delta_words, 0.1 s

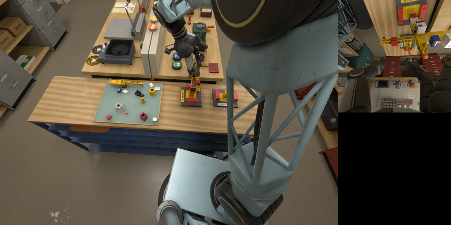R 139 504 534, 52 85 -11, 22 -1 97, 43, tips 0 -34 176, 30 125 157, 0 32 178, -30 125 157. Base. Camera 1701, 0 87 49, 100 0 0

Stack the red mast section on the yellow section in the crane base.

R left 60 down 12 near 17 cw 4 open 1t500500500i500500500m500500500r500500500 B500500500
